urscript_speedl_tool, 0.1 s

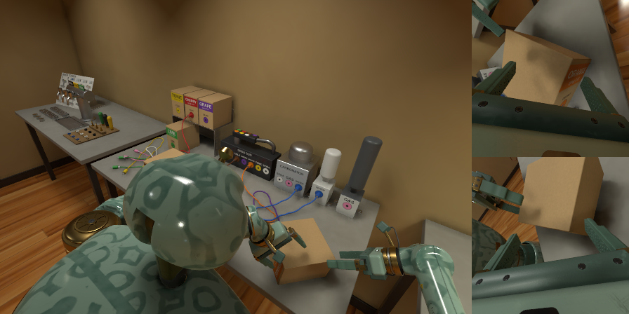R 326 593 430, -74 54 39, 66 46 60, 108. L 179 610 455, 63 77 13, -75 64 -16, 109. Base. Camera 732, 2 51 86, 100 -4 0

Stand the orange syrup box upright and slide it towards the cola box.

speedl(in_tool([-0.044, 0.030, 0.091, 0.00, 0.00, 0.00]), a=5) # right
rq_move(4) # right
speedl(in_tool([0.001, 0.003, 0.007, 0.00, 0.00, 0.00]), a=5) # left
rq_move(2) # left
set_base([0.000, 0.000, 0.00])
